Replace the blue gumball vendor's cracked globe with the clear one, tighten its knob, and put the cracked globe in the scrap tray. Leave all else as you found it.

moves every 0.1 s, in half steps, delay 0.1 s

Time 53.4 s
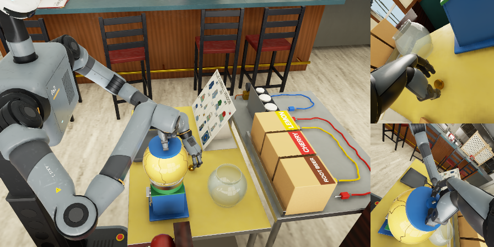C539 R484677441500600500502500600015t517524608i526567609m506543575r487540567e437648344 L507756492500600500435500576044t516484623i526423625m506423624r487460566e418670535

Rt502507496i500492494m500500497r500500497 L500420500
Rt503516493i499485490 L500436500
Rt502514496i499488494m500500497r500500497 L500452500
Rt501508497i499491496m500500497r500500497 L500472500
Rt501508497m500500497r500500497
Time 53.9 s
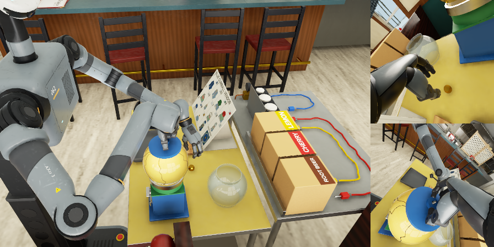C539 R484677441500600500502500600014t517524607i526567608m506543572r487540563e437648345 L507739493500600500435500576044t516484623i526423625m506423624r487460566e414666543

Rt501509497m500500497r500500497
Rt501510497i499489495m500500497r500500497
Rt501511496i499488494m500500497
Ri499487493m500500497r500501498
Rt502516494i499483492m500500497r500501498
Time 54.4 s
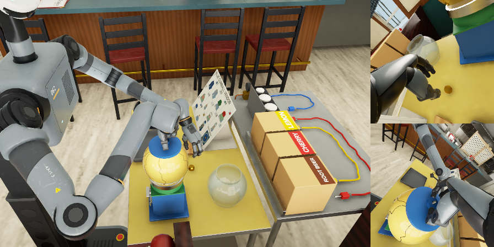C539 R484677441500600500502500600014t517525607i526567608m506544567r487540559e437648344 L507738493500600500435500576044t516484623i526423625m506423624r487460566e414666544

Rt502517494i498482492m500501498
Rt503518493i499481491m500501498r500501499
Rm500501499 Lt500506501i501492499m500496500r500500501
Rr500501499 Lt500523500i503474496m500482499r500498515
Lt500538493i504460488m500465494r499474541
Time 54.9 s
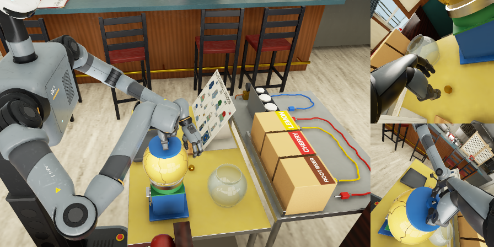C539 R484677441500600500502500600014t517525608i526566609m506545564r487542557e437648344 L507738493500600500435500576052t516488624i527418625m506421624r487460568e414666544

Lt501541486i504463486m500459488r495438544
Lt501530485i503476488m500466486r493414518
Lt500517489i502486491
Lm500491494
Lr499492495
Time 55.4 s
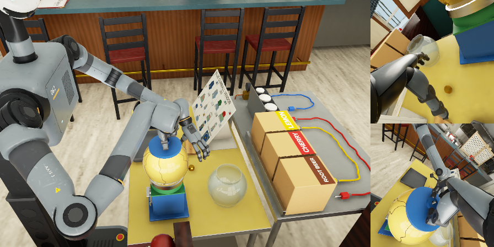C539 R484677441500600500502500600014t517525608i526566609m506545564r486543556e437648344 L507738493500600500435500576096t517531613i532372608m506371610r480374607e414666544

Lt500503496
Rt503520492i498480489 Lt500502498
Rt503521491i498479488 Lr500499499
Lt500498501i500503503m500503503r500503503
R500500500 Lt500494506i499509508m500509508r501509508
R500498498 Lt500489509i499512510m500512510r501512510
